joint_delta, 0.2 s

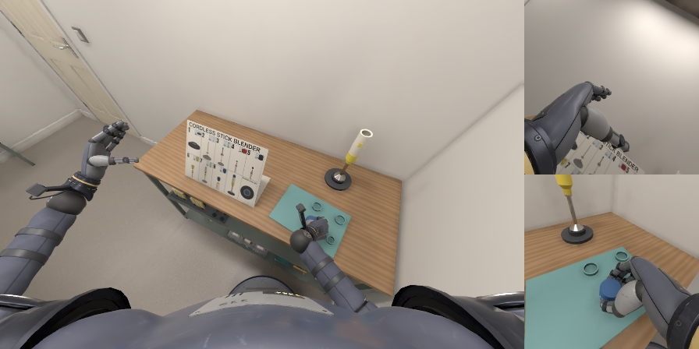R joints -11 12 -31 95 -44 -76 137, 407 -216 54, 52 7 -85, 12 -99 0, 39, tips 15 17 124, 21 70 126, 4 72 125, -12 65 121, -28 90 109. L joints -16 54 8 94 3 40 125, 502 385 436, 43 -90 6, -80 -41 -43, 96, tips 15 12 123, 21 -106 124, 4 -106 125, -13 -107 122, -28 -104 102. Torso joints 929. Camera 122 -1 810, 57 0 -82, -1 -100 0

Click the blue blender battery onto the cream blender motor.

R501501507542510475465486t501515497i499489498m500495499r500500500l500500500
